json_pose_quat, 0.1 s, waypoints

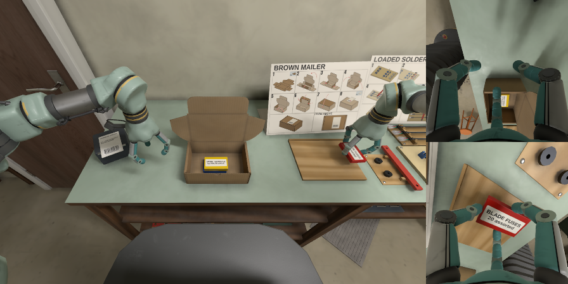R 548 -535 917, 0 0 -100, -100 -4 0, 59, tips 0 -37 146, 33 18 146, -32 19 146. L 476 204 988, 0 1 -100, 87 50 1, 65, tips 0 40 147, 35 -20 147, -35 -20 147. Base. Head 0 49. Camera 105 -1 1460, 66 0 -75, 0 -100 0
{"right": {"position": [0.548, -0.535, 0.917], "rotation": [0.002, 0.722, -0.692, 0.001], "gripper": 0.059, "thumb": [0.000, -0.037, 0.146], "index": [0.033, 0.018, 0.146], "middle": [-0.032, 0.019, 0.146]}, "left": {"position": [0.476, 0.204, 0.988], "rotation": [0.003, -0.501, -0.865, -0.006], "gripper": 0.065, "thumb": [0.000, 0.040, 0.147], "index": [0.035, -0.020, 0.147], "middle": [-0.035, -0.020, 0.147]}, "base": [0.000, 0.000, 0.000], "head": [0.001, 0.849]}

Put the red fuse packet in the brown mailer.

{"right": {"position": [0.538, -0.475, 0.929], "rotation": [0.002, 0.656, -0.755, 0.000], "gripper": 0.045, "thumb": [0.000, -0.029, 0.144], "index": [0.018, 0.012, 0.142], "middle": [-0.018, 0.012, 0.142]}, "left": {"position": [0.476, 0.205, 0.987], "rotation": [0.001, -0.498, -0.867, -0.006], "middle": [-0.033, -0.019, 0.146]}}
